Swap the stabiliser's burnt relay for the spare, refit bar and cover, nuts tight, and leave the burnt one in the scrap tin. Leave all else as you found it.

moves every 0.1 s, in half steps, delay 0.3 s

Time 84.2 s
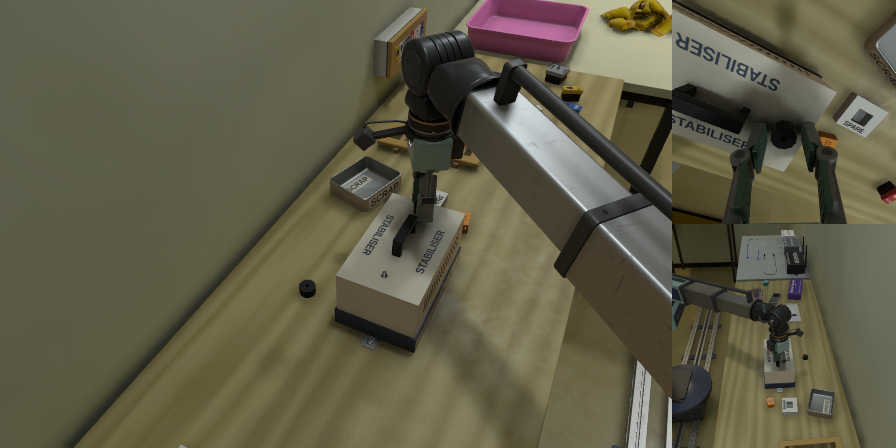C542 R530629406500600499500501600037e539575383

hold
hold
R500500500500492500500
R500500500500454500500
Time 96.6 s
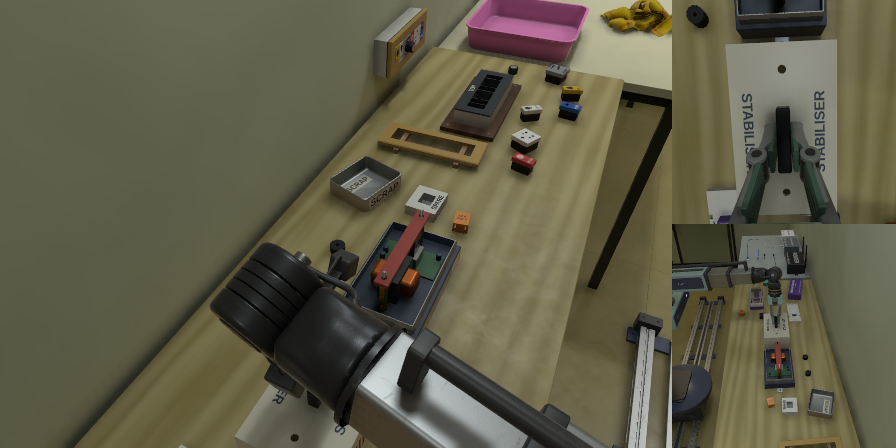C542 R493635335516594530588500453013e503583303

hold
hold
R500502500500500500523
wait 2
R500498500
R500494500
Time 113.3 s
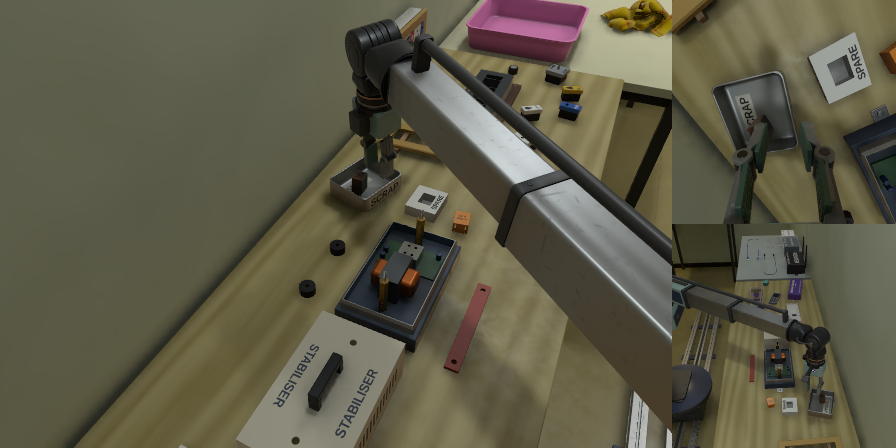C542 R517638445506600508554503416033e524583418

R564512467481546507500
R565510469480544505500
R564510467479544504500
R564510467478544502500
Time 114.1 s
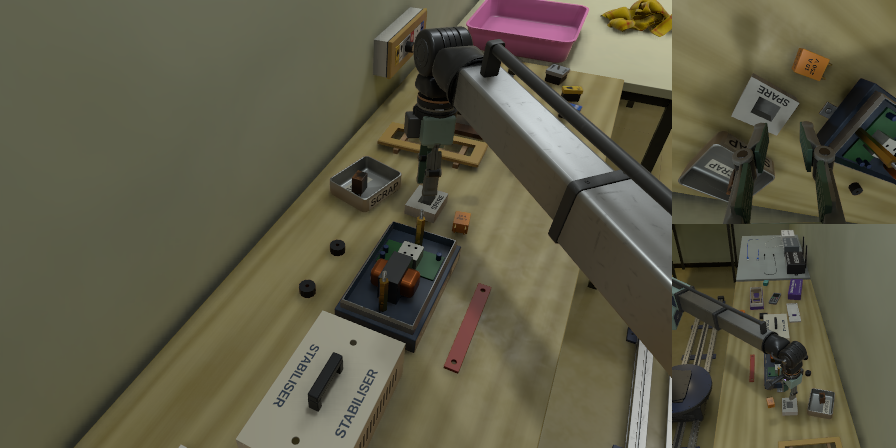C542 R538641434496599485504485401033e548586419

R542510476476542496500
R530512484478540495500
R521514489479540492500
R511512495480562482500
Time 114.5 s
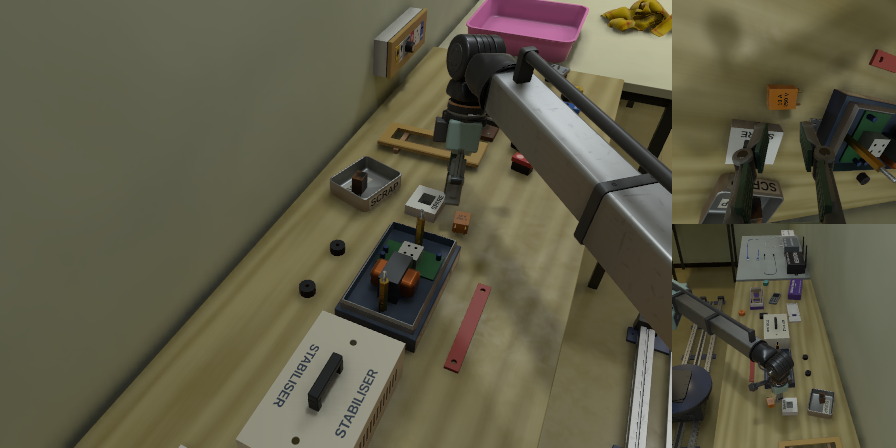C542 R549643429491596473479472406033e559590420

R506506499481586469500
R502502499482604459500
R499500498484612456500
R499500498483614454500
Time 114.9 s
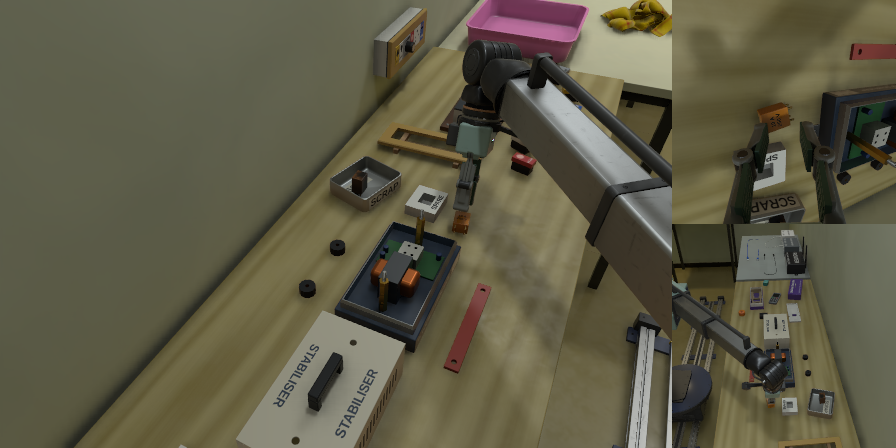C542 R553645427487593464454463419033e565593423

R500500500483616454500
R500500500483616454500
R500500500485608457500
R500500500488578470500
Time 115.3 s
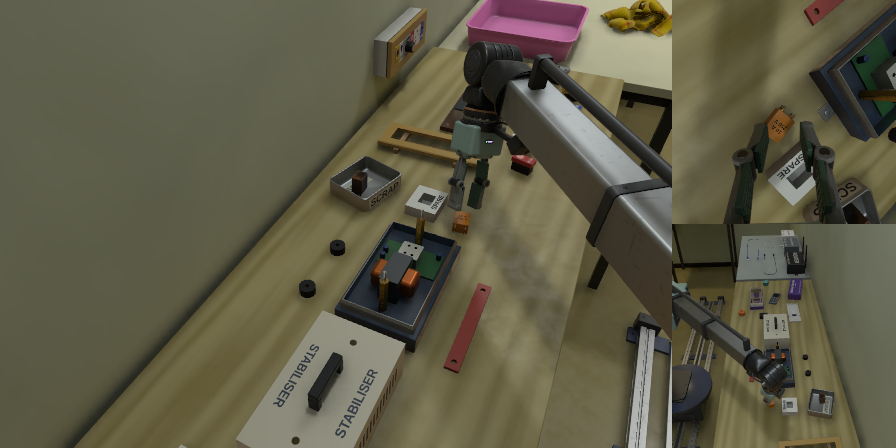C542 R553645427487592463409474467033e565593423

hold
hold
hold
hold
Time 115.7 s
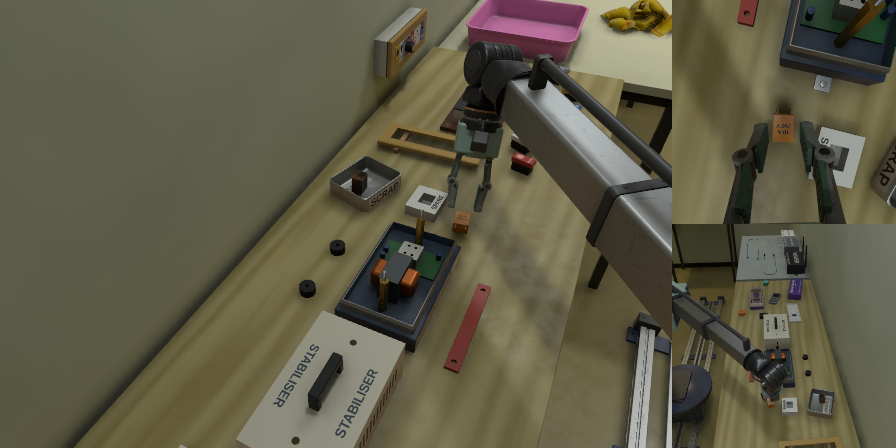C542 R553645427487592463404497528033e566593423

R501518502500496500500
R501534502500494500500
R499546503
R499544503500496500500
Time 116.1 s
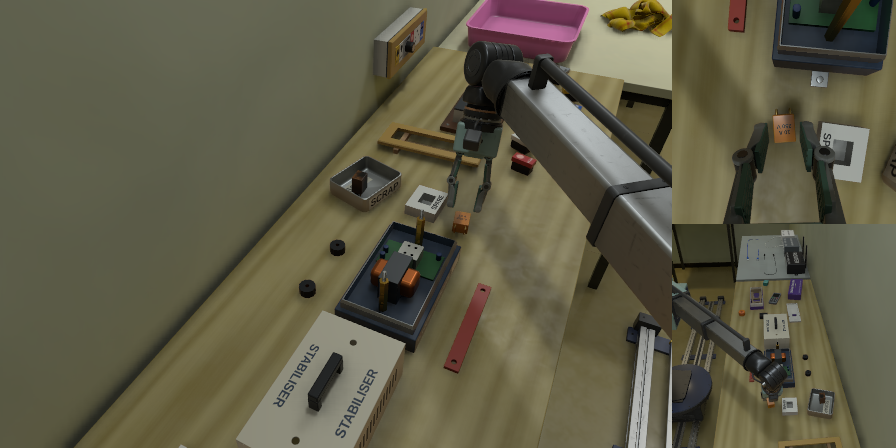C542 R553645427486592463406500534033e566594423

R501534502
R500524500
hold
hold
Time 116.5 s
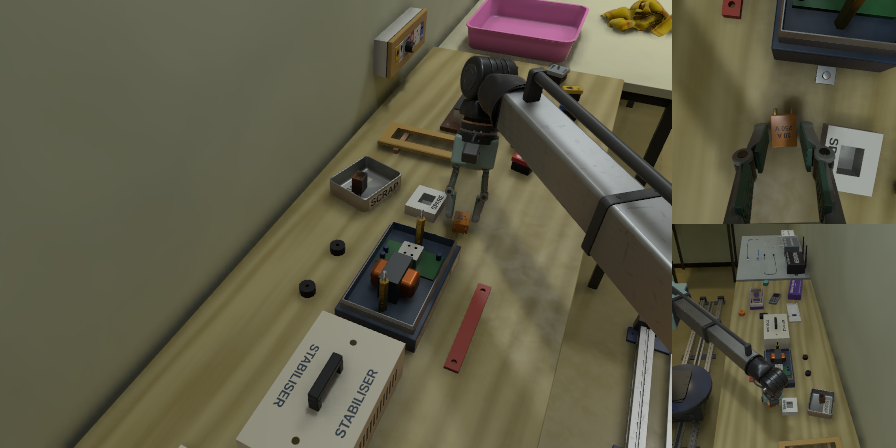C542 R553652427487592463405500532033e565599424

hold
R500500500502500499467
hold
hold
hold
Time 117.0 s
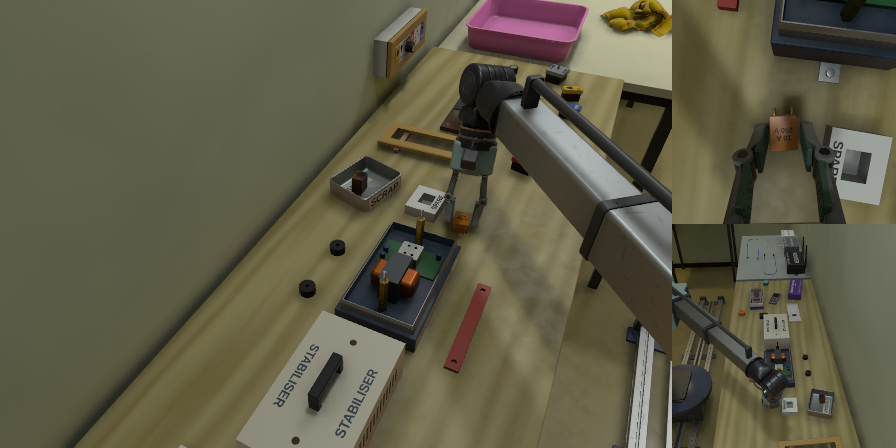C542 R553654427488592463405500531034e565602424

hold
hold
R501490502501498502500
R501472502504496507500
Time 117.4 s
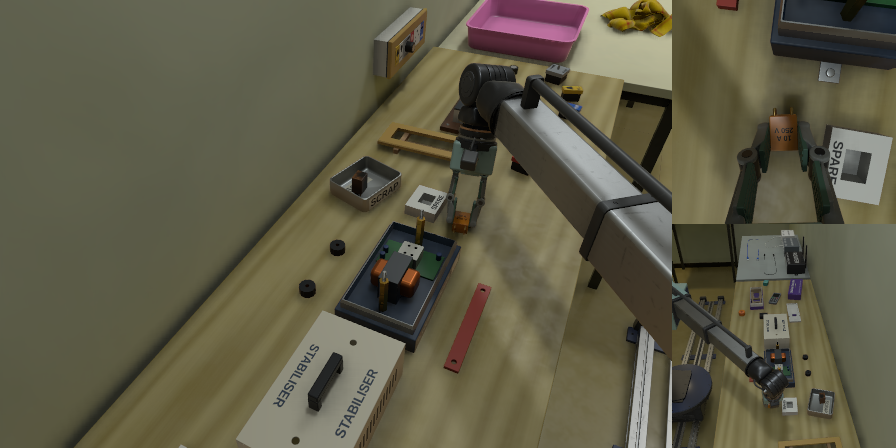C542 R553654427488592463405500531026e565602424

R500452500510490513500
R498438501518484522500
R497434499524478527500
R496436500528474530500
R492442495528474530500
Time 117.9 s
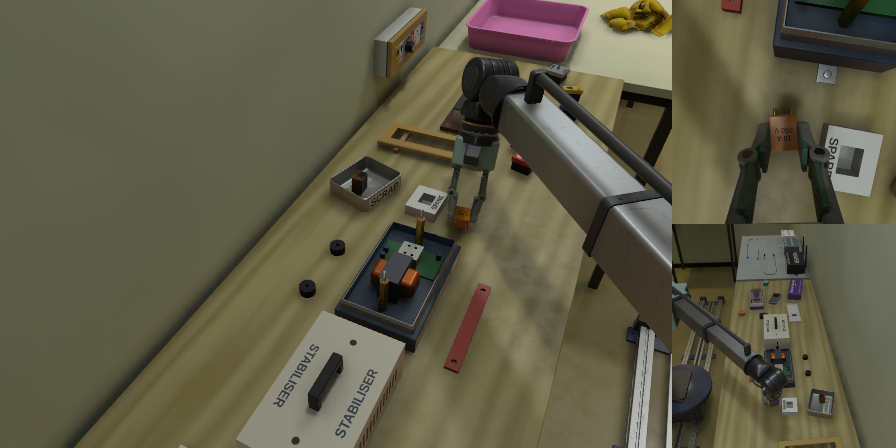C542 R553651427486593465404497529026e566598423

R489446490530474529500
R488450484531474528500
R485456479533474527500
R481460477533476527500
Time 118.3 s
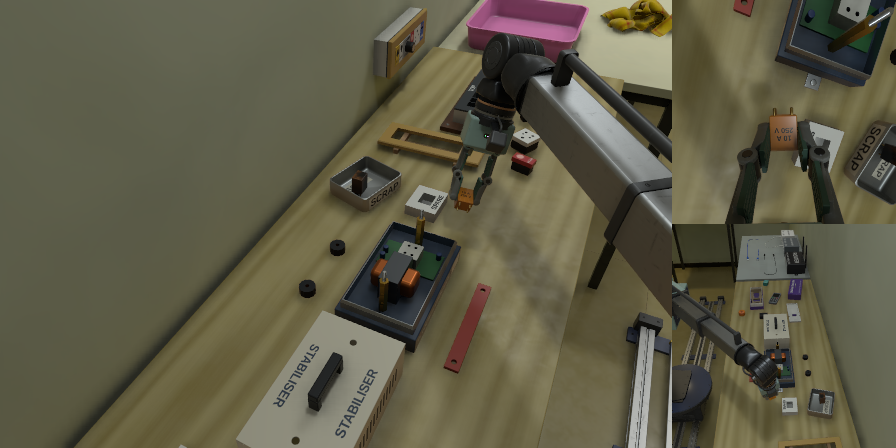C542 R552640427475594476403478514026e571588416

R476466473535476526500
R473470467536476525500
R468474459535476523500
R463474452537476522500
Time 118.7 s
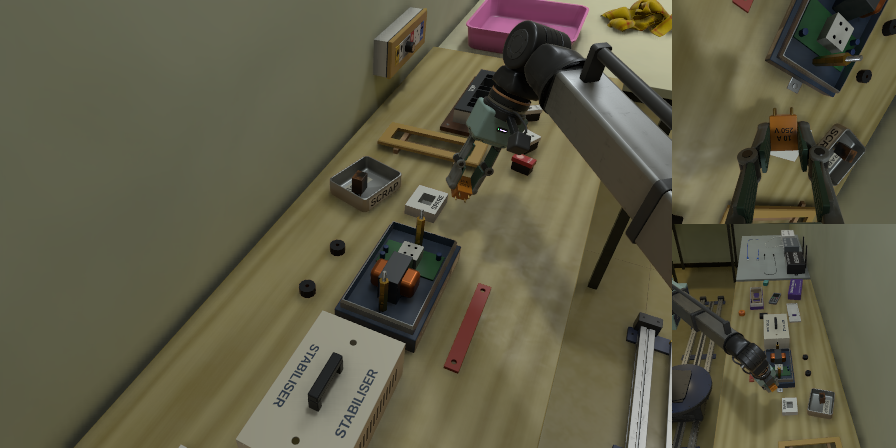C542 R550632424463592489408462494026e575582406

R459474445537476522500
R458474439539478521500
R457474437539478518500
R457476442541478517500
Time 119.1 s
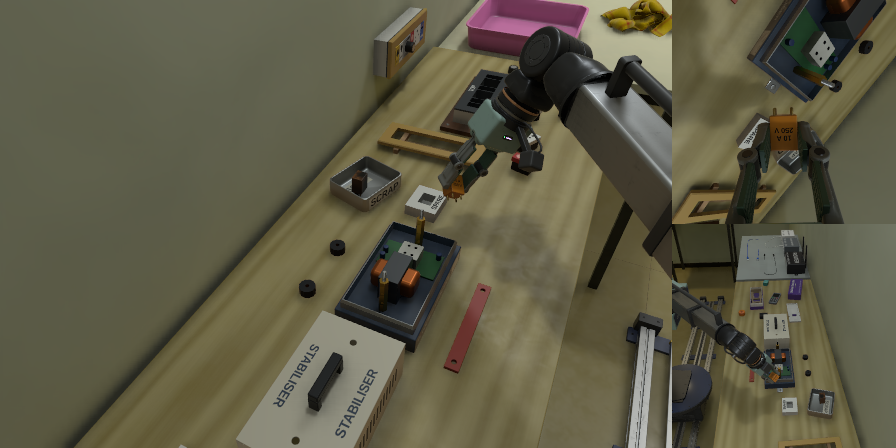C542 R545627418451587501416453472026e577580393

R461478449541478517500
R465484456541480517500
R470490460543482516500
R473498465543482516500
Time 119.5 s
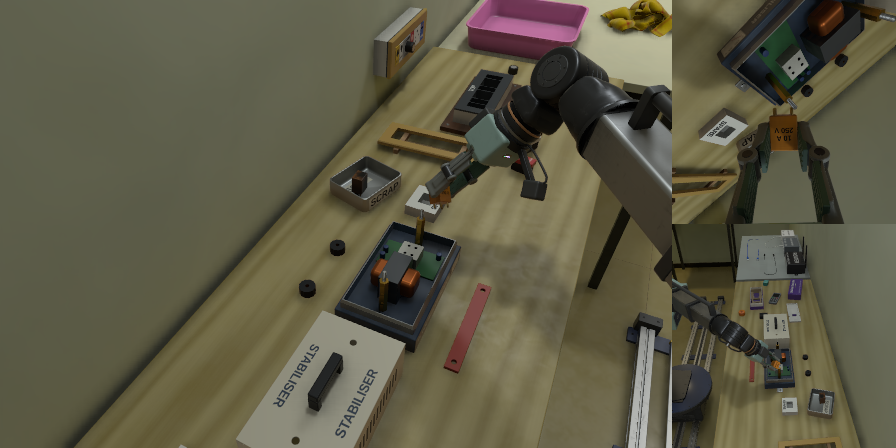C542 R537623408441579514426454451026e576581376

R476504468544482515500
R480514472543484513500
R484522477545486512500
R487530482547486511500
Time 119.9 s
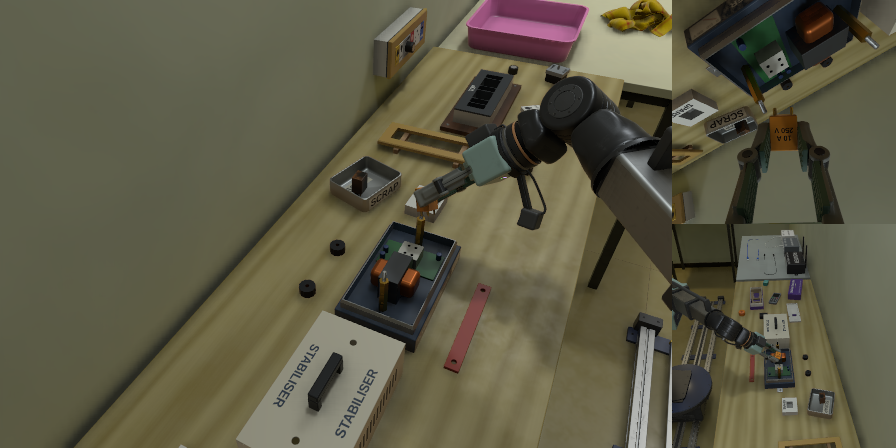C542 R532621401432569525437462432026e576584362

R490536487546488509500
R493542493546488509500
R496546498545490508500
R500546500536492506500
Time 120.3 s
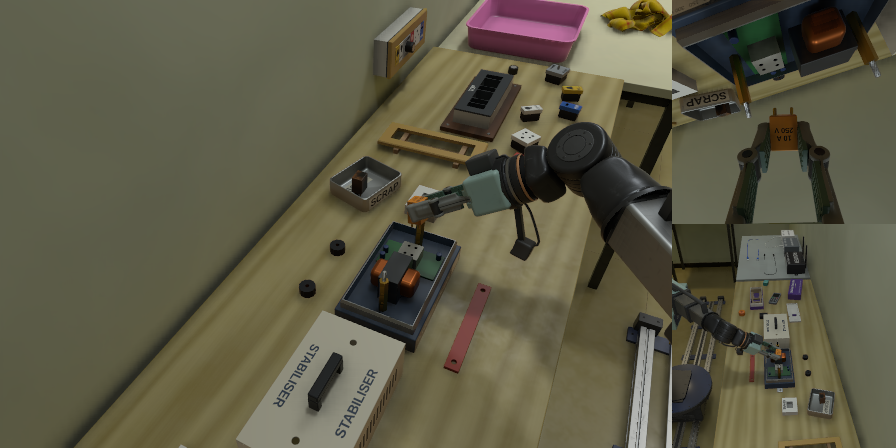C542 R529624397424555534447477419026e577594353

R500542500
R502532499
R500518500503500501500
hold
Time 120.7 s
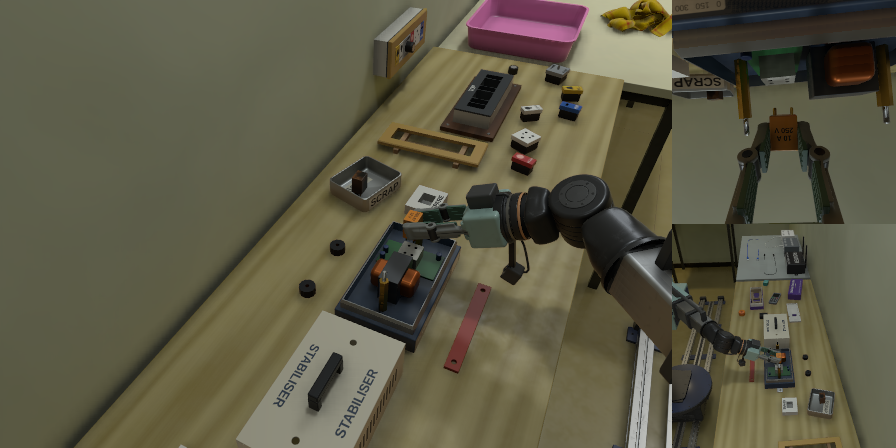C542 R528631396419541542453497412026e579606348

hold
hold
R500504500
R500508500
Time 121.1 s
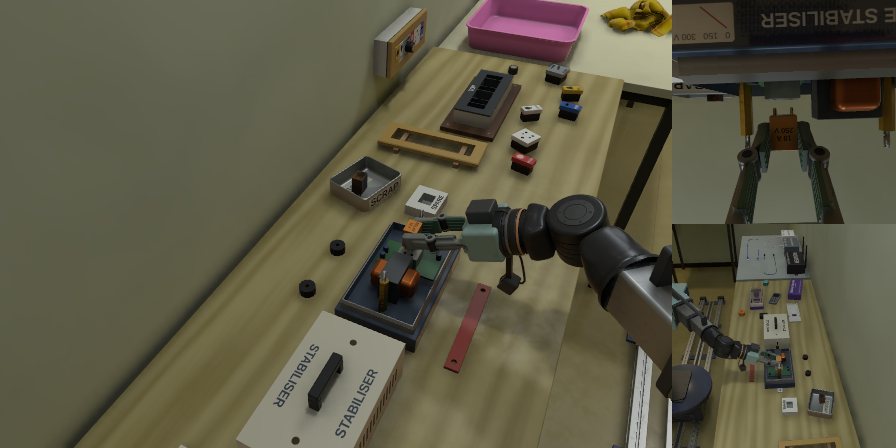C542 R528635396419539543453500412026e579611347

R500512500
R500512500
R500512500
R500512500
R500514500
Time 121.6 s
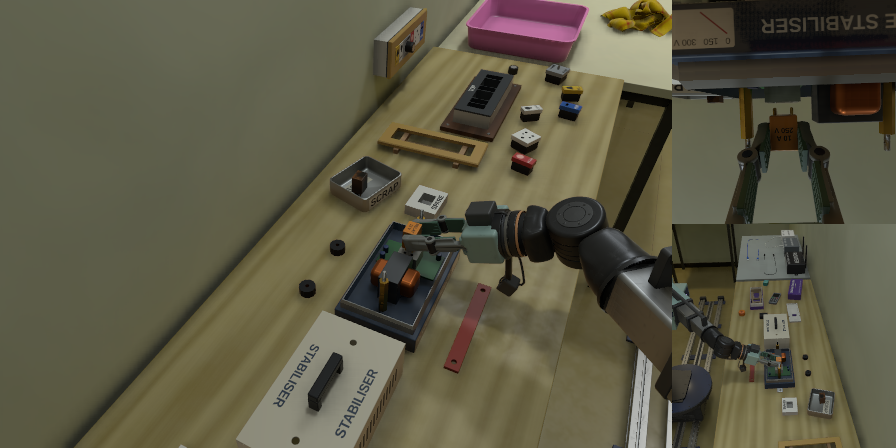C542 R528636396419539543453500412026e579612347

R498518501
R498522501
R497528502
R497532502
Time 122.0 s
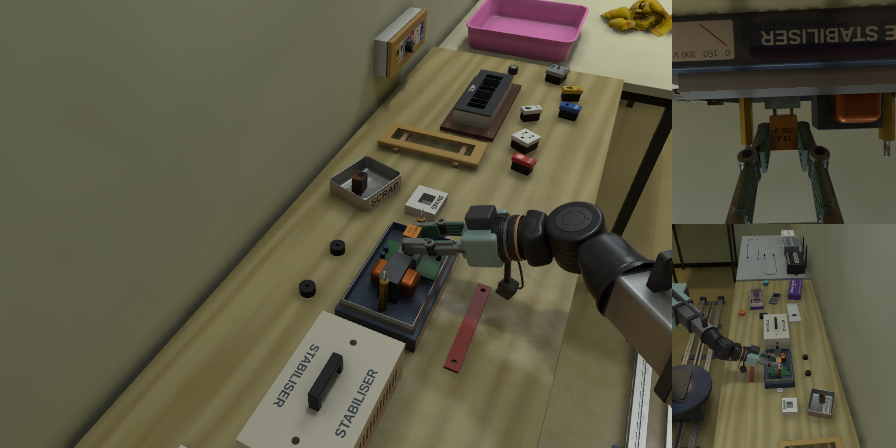C542 R528638396419538544453500412026e579613347

R495534503
R495534503
hold
R497518502
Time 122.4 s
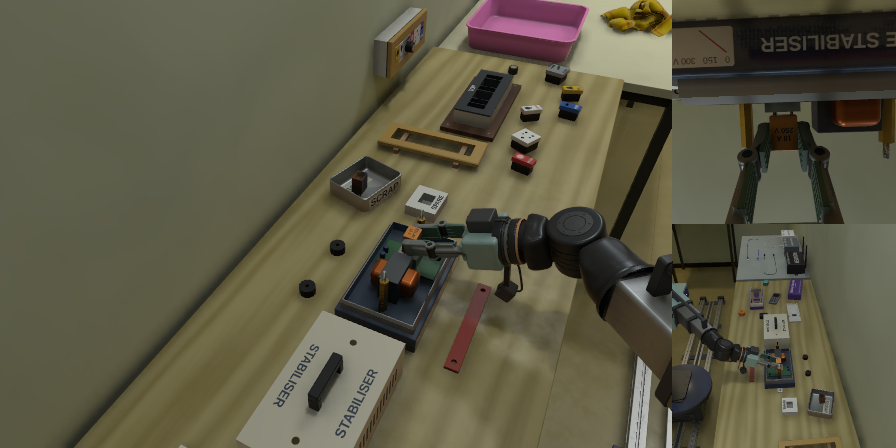C542 R528639396418536544453500412026e580615347

R498508501
R498502501
R500498500
hold
